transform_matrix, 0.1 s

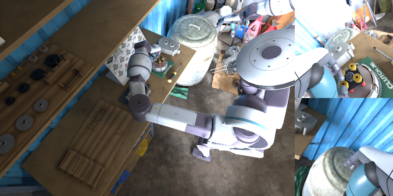R 299 -653 152, 0 0 -100, 94 -35 0, 119, tips 21 -14 152, 30 130 154, 6 130 155. L 700 -218 99, 1 -1 -100, 17 99 -1, 4, tips 24 -41 134, 27 -75 135, 9 -56 79. Base. Camera 324 556 1185, 23 -37 -90, -89 -44 -5
right matrix: 0.350 0.937 -0.005 0.299 0.937 -0.350 -0.004 -0.653 -0.006 -0.003 -1.000 0.152; gripper: 0.119; thumb: 0.021 -0.014 0.152; index: 0.030 0.130 0.154; middle: 0.006 0.130 0.155
left matrix: -0.985 0.171 0.009 0.700 0.171 0.985 -0.007 -0.218 -0.010 -0.005 -1.000 0.099; gripper: 0.004; thumb: 0.024 -0.041 0.134; index: 0.027 -0.075 0.135; middle: 0.009 -0.056 0.079
base: 0.000 0.000 0.000

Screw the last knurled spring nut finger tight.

right matrix: 0.349 0.937 -0.005 0.299 0.937 -0.350 -0.003 -0.654 -0.005 -0.003 -1.000 0.151
left matrix: -0.854 0.521 -0.004 0.700 0.521 0.854 -0.002 -0.219 0.002 -0.004 -1.000 0.098; gripper: 0.000; thumb: 0.025 -0.050 0.129; index: 0.028 -0.067 0.132; middle: 0.009 -0.056 0.078
